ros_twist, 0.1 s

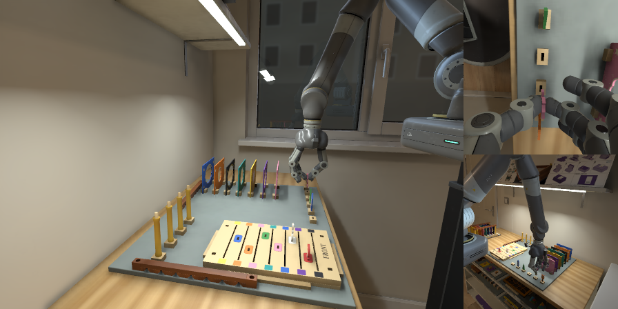R 338 -283 89, 0 0 -100, 97 -24 0, 0, tips 0 -9 175, 30 37 178, 0 13 176, -30 37 178. Base. Camera 652 612 361, -3 -98 -21, -100 3 1

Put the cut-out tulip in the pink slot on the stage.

twist: {linear: {x: 0.008, y: 0.017, z: 0.111}, angular: {x: 0.00, y: 0.00, z: 0.00}}
gripper: {position: 0.000}
thumb: {thumb_x: 0.000, thumb_y: 0.000, thumb_z: 0.000}
index: {index_x: 0.000, index_y: 0.000, index_z: 0.000}
middle: {middle_x: 0.000, middle_y: 0.000, middle_z: 0.000}
ring: {ring_x: 0.000, ring_y: 0.000, ring_z: 0.000}
cmd_vel: {linear: {x: 0.000, y: 0.000}, angular: {z: 0.00}}
